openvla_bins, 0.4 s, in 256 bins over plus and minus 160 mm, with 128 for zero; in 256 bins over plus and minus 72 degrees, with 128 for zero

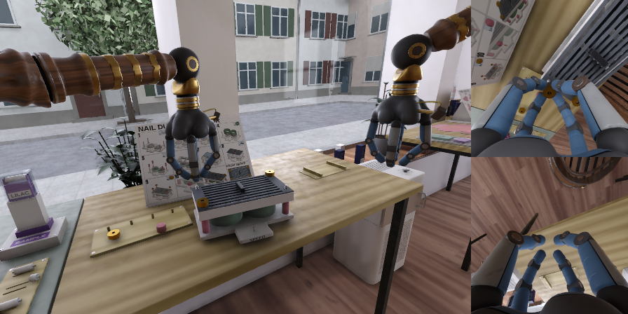R 457 5 650, 6 95 31, -76 -16 63, 30, tips 0 -25 178, 25 0 179, 0 25 178, -25 0 179. L -112 44 633, 5 95 30, 98 -10 14, 23, tips 0 19 178, 20 -1 178, 0 -23 178, -23 0 179. Base. Camera 378, -6 -95 -31

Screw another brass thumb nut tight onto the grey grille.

128 128 128 128 128 128 40 128 128 128 128 128 128 128 128 128 128 128 128 129 145 134 128 128 128 11 128 128 128 128 128 128 128 128 128 128 128 128 128 128 128
